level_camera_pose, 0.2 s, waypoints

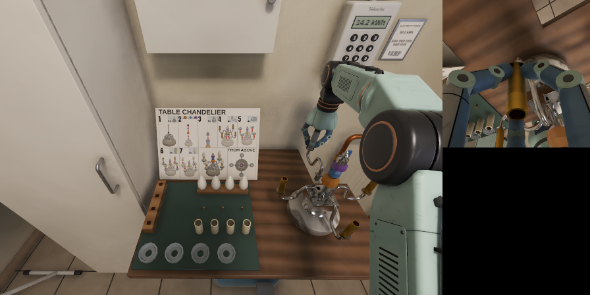R 330 440 523, 1 100 1, 50 0 -87, 12, tips 0 -13 146, 12 7 146, -13 7 146. Base. Head 0 41. Camera 636, 0 66 75, 100 0 0
R583610381501600501550500413012t500500500i500500500m500500500 B500500500 E500500

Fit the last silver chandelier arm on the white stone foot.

R583612375499600500552500415000t500519489i476486483m525486483 E499500
